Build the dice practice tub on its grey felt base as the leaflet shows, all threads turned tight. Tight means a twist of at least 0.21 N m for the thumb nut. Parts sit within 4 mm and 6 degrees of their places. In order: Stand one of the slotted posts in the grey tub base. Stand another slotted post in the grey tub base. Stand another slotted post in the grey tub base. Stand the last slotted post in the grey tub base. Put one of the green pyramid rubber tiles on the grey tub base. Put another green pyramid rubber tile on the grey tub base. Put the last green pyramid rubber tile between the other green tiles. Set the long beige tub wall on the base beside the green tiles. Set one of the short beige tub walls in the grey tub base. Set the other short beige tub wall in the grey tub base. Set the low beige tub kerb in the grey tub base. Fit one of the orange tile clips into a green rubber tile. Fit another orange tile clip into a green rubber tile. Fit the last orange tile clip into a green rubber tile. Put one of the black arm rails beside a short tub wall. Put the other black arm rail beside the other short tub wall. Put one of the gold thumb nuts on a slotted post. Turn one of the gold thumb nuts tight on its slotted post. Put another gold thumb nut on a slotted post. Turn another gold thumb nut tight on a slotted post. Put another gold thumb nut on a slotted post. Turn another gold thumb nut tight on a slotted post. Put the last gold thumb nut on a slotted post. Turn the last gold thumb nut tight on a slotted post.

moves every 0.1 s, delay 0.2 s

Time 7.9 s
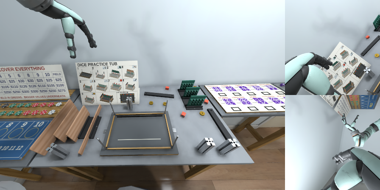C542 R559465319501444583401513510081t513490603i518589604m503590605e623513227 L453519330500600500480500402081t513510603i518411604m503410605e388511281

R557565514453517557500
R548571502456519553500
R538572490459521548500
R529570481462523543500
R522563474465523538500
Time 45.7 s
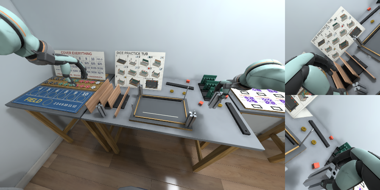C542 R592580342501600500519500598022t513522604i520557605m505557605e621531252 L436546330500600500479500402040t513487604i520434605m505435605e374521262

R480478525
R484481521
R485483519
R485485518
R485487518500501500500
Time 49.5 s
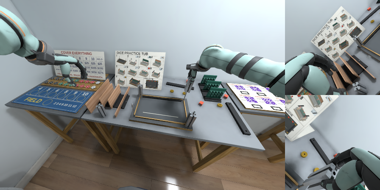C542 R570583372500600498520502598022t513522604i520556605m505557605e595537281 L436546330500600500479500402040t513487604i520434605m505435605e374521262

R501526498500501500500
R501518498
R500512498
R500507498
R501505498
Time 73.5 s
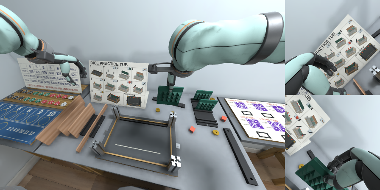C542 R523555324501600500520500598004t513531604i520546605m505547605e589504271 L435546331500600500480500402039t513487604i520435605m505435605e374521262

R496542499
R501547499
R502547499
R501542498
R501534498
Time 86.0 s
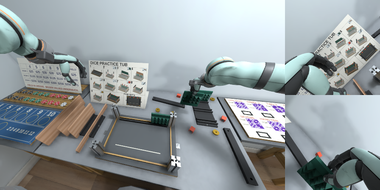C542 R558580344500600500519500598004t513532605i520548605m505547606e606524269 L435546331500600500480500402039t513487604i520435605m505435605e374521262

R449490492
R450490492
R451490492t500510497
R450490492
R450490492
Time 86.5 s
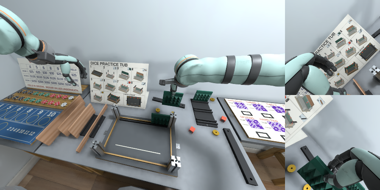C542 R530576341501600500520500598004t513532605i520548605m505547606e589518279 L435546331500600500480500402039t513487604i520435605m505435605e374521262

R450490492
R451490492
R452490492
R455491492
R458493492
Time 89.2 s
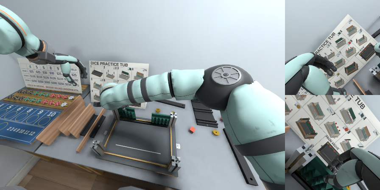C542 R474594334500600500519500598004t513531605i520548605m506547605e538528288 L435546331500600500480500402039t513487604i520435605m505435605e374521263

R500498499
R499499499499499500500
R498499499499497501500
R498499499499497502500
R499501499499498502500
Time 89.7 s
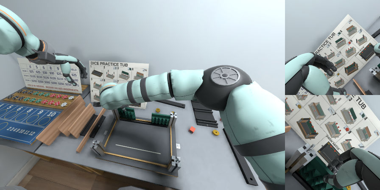C542 R473594334500600499518501598004t513531605i520548605m506547605e537528288 L435546331500600500480500402039t513487604i520435605m505435605e374521263

R500502499
R500503498
R500504498
R501504499
R501503499
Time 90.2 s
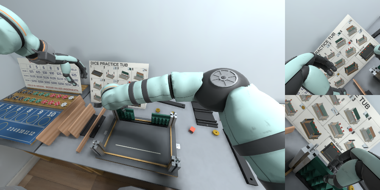C542 R472596334498600498515502599004t513531605i520548605m506547605e538530289 L435546331500600500480500402039t513487604i520435605m505435605e374521263

R501502498
hold
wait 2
Rt500506498i500498499m500497498
Rt501500500i500499500m500499500
Rt500499500i500501500m500501500
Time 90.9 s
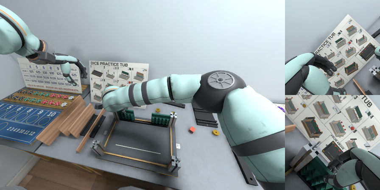C542 R472598334498600498515502599004t513531605i520548605m506547605e538531289 L435546331500600500480500402039t513487604i520435605m505435605e374521263

Rt500498500i500502500m500502500
Rt499498500i500503500m500502500
Rt500498500i500503500m500503500
R501499499t500495500i500505500m500505500
Ri500503500
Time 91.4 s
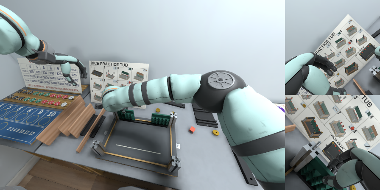C542 R472598334498600498516502599009t513528605i520550605m506549605e538531289 L435546331500600500480500402039t513487604i520435605m505435605e374521263

Rt500497499
hold
R501495499m499501500
R501488499
R502481499
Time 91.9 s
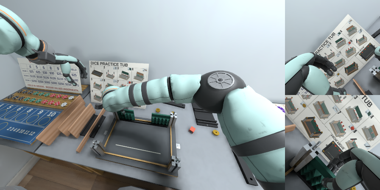C542 R472598334498600498516502599017t513524604i520554605m506554605e538531289 L435546331500600500480500402039t513487604i520435605m505435605e374521263

R503474499
R508472500t500498500i500503500m500502500
R515474503
R523482506
R531491508
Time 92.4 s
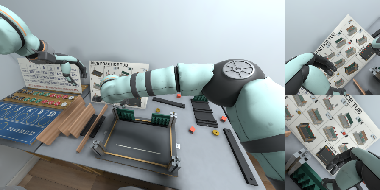C542 R476586335498600498516502599020t513523604i520555605m505556605e543524288 L435546331500600500480500402039t513487604i520435605m505435605e375521263

R538497510
R545499512
R550500513
R552500513500501499500e538500497
R552500514
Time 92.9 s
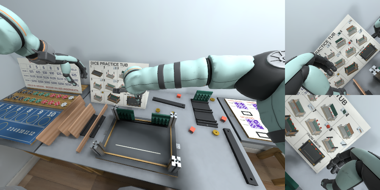C542 R495584340498600498515502599021t513522604i520556605m505556605e557522289 L435546331500600500480500402039t513487604i520435605m505435605e374521263

R552500514
R553500514
R553500515501501500500
R553500514
R553500514
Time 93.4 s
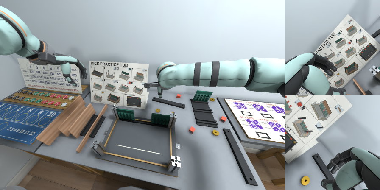C542 R524585349498600498516502599021t513522604i520556605m505556605e580524286 L435546331500600500480500402039t513487604i520435605m505435605e374521262

R552500514
R552500514500501499500
R552500514
R553500515
R553499515501501500500
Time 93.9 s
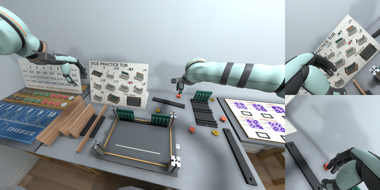C542 R553586357499600498518502598021t513522604i520556605m505556605e596529279 L435546331500600500480500402039t513487604i520435605m505435605e374521262

R552499514
R550500513501500499500e508506495
R545500512e505507497
R538499510
R531499508501501500500
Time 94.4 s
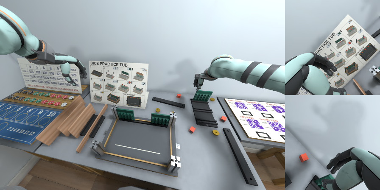C542 R583586366499600499518501598021t513522604i520556605m505556605e605534273 L435546331500600500480500402039t513487604i520435605m505435605e374521262

R525502506
R522504505
R516508503
R509511501
R503509500
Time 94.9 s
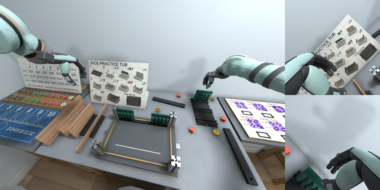C542 R597588370499600499519501598021t513522604i520556605m505556605e605538274 L435546331500600500480500402039t513487604i520435605m505435605e374521262

R501503499
hold
hold
hold
hold
R499499499
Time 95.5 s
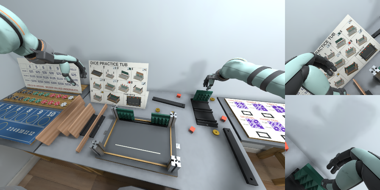C542 R598591370499600500519501598021t513522604i520556605m505556605e605540274 L435546331500600500480500402039t513487604i520435605m505435605e374521262

hold
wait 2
R500503497500501499500
R500508496
R501512496
R501515497501500500500t500502500i500498500m500498500
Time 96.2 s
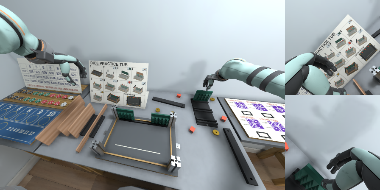C542 R598592370500600499520501598021t513522604i520556605m505556605e605541274 L435546331500600500480500402039t513487604i520435605m505435605e374521262

R500514498i500499500
R500510499t501507499i500498500m500497499
R500505499t500499500i500501500m501500500
R500501498t500503500i500498500m500498500
Rt499498501i500499501m500500501
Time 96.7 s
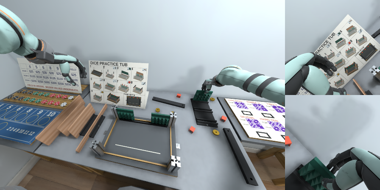C542 R598600369500600500520500598018t513525604i520555605m505554605e606544274 L435546331500600500480500402039t513487604i520435605m505435605e374521262

Rt500502500i500499500m500499500
Rt500500501i500499500m500498500
Rt500504500i500494500m500495500
Rt500504500i500495500m500495500
Rt500505500i500495500m500495500
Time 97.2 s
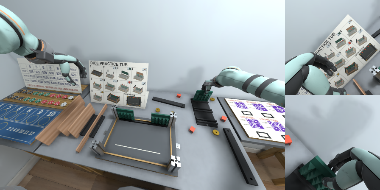C542 R598601369500600500520500598015t513526604i520554605m505553605e606544274 L435546331500600500480500402039t513487604i520435605m505435605e374521262

Rt500505500i500494500m500495500
Ri500495500m500495500
Rt500499500i500494500m500500499
Rt500505498i499498498m500498498
Rt501510497i499497498m499497498
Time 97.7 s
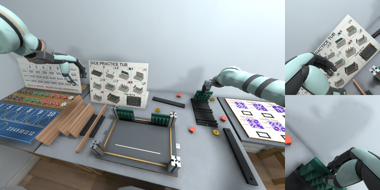C542 R598601369500600500520500598005t513529605i521547606m506547606e606544274 L435546331500600500480500402039t513487604i520435605m505435605e374521262

Rt501515495i498496497m499494498
Rt501513496m499495498
hold
Rm500494497
hold
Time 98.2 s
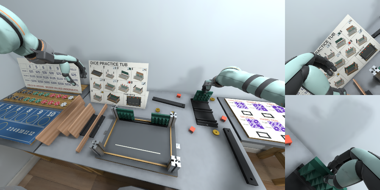C542 R598601369500600500520500598004t513531605i520547605m505547605e606544274 L435546331500600500480500402039t513487604i520435605m505435605e374521262

R500497499
R500492499
R499485498
R496477496
R491471494e499483500
R481470491
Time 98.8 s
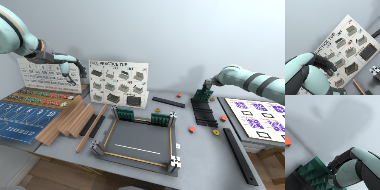C542 R598598369500600500520500598004t513530605i520547605m505546605e606543273 L435546331500600500480500402039t513487604i520435605m505435605e374521262

R473473488
R468479486
R464484485
R462488484
R461490482
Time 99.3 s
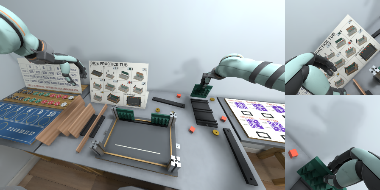C542 R584584364501600501520499598004t513530605i520547605m505546605e607532271 L435546331500600500480500402039t513487604i520435605m505435605e374521262

R457490480
R453489480
R452489479499500500500e483485509
R451489479e480483510
R451489479e477484510
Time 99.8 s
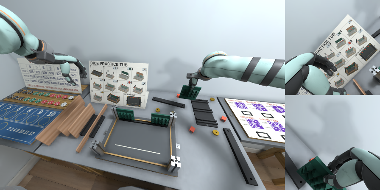C542 R563579356501600501520499598004t513530605i520547605m505546605e603527273 L435546331500600500480500402039t513487604i520435605m505435605e374521262

R452489479
R453489479
R453489479
R456490481
R461491483
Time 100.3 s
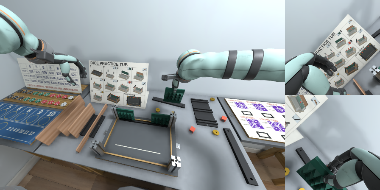C542 R536574345501600500520500598004t513530605i520547605m505546605e591517278 L435546331500600500480500402039t513487604i520435605m505435605e374521262

R468492485
R475494488
R480495490
R482494491
R481495491
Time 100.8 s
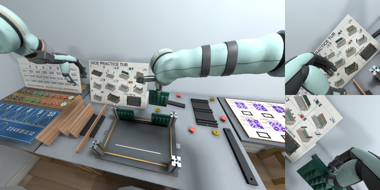C542 R515570336501600500520500598004t513530605i520547605m505546605e577511281 L435546331500600500480500402039t513487604i520435605m505435605e374521262

R481496490
R481496490
R481497491
R481498491
R483501491
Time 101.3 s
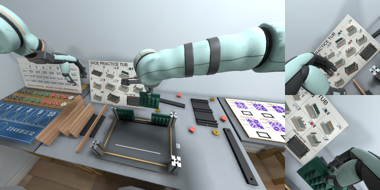C542 R504569332501600500520500598004t513530605i520547605m505546605e568508282 L435546331500600500480500402039t513487604i520435605m505435605e374521262

R488505493
R493507495
R497504497
hold
hold
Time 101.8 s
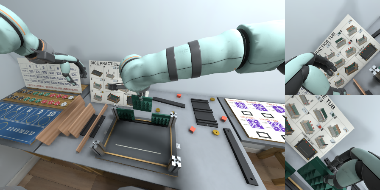C542 R496571329501600500520500598004t513530605i520547605m505546605e560508283 L435546331500600500480500402039t513487604i520435605m505435605e374521262

hold
hold
hold
R502498499
hold
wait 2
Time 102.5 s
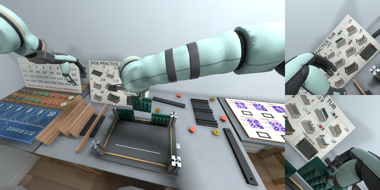C542 R496571329501600500520500598004t513530605i520547605m505546605e560508283 L435546331500600500480500402039t513487604i520435605m505435605e374521262

R501500500499499499500t500512496i500496499
R501501501498498499500
R501502500499498499500
R502503499
R501504499500499500500
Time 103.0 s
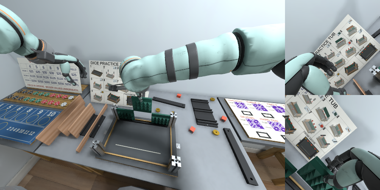C542 R496572329502600498518501598004t513531605i520547606m505546605e560509283 L435546331500600500480500402039t513487604i520435605m505435605e374521262

R501504499
R501502499
hold
hold
R501499498500501501500
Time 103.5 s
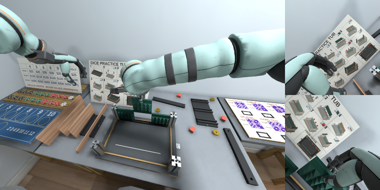C542 R496575329502600498517501599004t513531605i521547606m505546605e560511284 L435546331500600500480500402039t513487604i520435605m505435605e374521262

R501501498
R501505498
R500511498
R500518498
R501524498
R501526499
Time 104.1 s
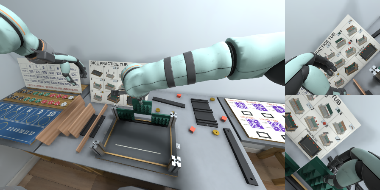C542 R496578329501600498518502598004t513531605i521547606m505546605e560512285 L435546331500600500480500402039t513487604i520435605m505435605e374521262

R501525499
R501519498
R501513498
hold
R501500499
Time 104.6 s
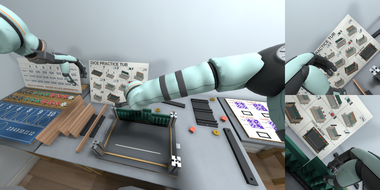C542 R496592329501600498518502598004t513531605i521547606m505546605e558520288 L435546331500600500480500402039t513487604i520435605m505435605e374521262

hold
hold
R501501499501500501500
R501504499502499501500
R501505499
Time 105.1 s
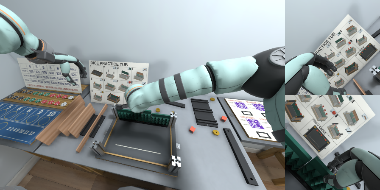C542 R496594329501600499518501598004t513531605i521547606m505546605e559521288 L435546331500600500480500402039t513487604i520435605m505435605e374521262

R500505499
R500505499
R501504498
R501501498t501511496i498495498m499493497
R501499499
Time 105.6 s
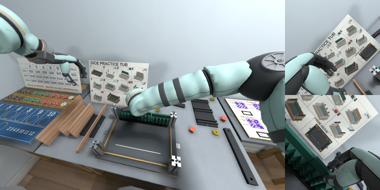C542 R496598329501600500517500599004t513531605i521547606m505546605e558523289 L435546331500600500480500402039t513487604i520435605m505435605e374521262

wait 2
Rt501509498i500496499m500495498
Rt500503499i500499499m500498499
Rt500499500i500501500m500501500
Rt500499500i500502500m500502500
Rt500498500i500502500m500502500
Rt500498500i500503500m500503500
Rt500495500i500506500m500506500
Rt500496500i500505500
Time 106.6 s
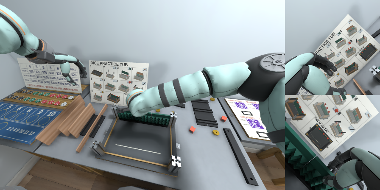C542 R496598329501600500517500599008t513528605i520549605m505548605e558524289 L435546331500600500480500402039t513487604i520435605m505435605e374521262

Rt500498500
Rm501502500
Lt500497500i500503500m500503500
R501492499 L498500499500498500500t500495500i500505500m500505500
R501485498 L495503499500495500500i500505500
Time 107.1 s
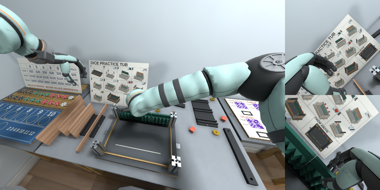C542 R496598329501600500517500599017t512525605i520554605m505554605e558524289 L435546331500600500480500402039t513487604i520435605m505435605e374521262

R505477497 L492505499500492500500t500496500i500505500m500505500
R510470496t500498500i500502500m500502500 L489508499500490500500t500496500i500505500m500505500
R519468493t500492500i500507500m500507500 L485511500500487500500
R528469490500501500500t500488500i500511500m500511500 L482513500500484501500t500501500i500501500m501500500
R534473488 L481514501500483501500t500495499i500503499m500502499
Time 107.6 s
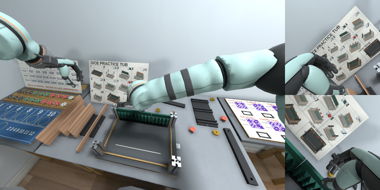C542 R499587328500600500517500599019t512524605i520555605m506555605e562518287 L430550331501600500493500400026t513481604i520442605m505442605e374521260

R538477488 L480515501501482500500t500499500i500501500m501500500
R540481487 L479515501501482500500t500496500i500502500m500502500
R543482486 L479515500500482501500t501491498i499505499m500505499
R546481485 L479515500500482501500t500500501i500499500m499500500
R549481484499501500500 L480515501500482500500m500499500
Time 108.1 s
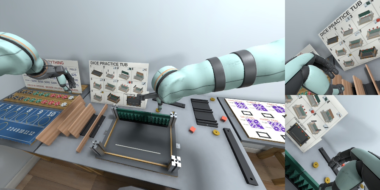C542 R521574321500600500517500598040t512513605i520565605m506566605e585507275 L417560332500600500530500405018t513476604i520445605m506445605e372522256

R550481484 L480515501500482500500m500497501
R550481484 L479515501500482501500t500502500
R550480483500501499500 L479515501500482501500
R550480483 L479516500500482501500
R550481484 L479516500500482500500
